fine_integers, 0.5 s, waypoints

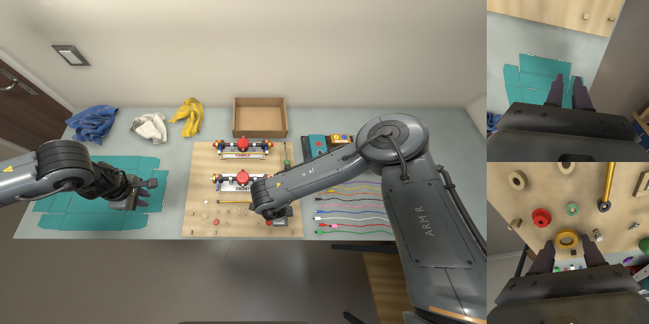R 314 -160 29, 0 -34 -94, 100 0 0, 53. L 349 332 171, 0 0 -100, -100 1 0, 21. Base. Head 0 66. Camera 219 0 768, 41 0 -91, 0 -100 0
31433,-15953,2876,20374,20280,-3565,5285,34883,33192,17107,-22127,22243,-21,2132,0,0,0,-24,11520

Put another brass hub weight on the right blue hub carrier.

31433,-15954,2677,20385,20280,-3552,1285,34889,33192,17106,-22125,22244,-22,2132,7,-15,-1,-26,11522
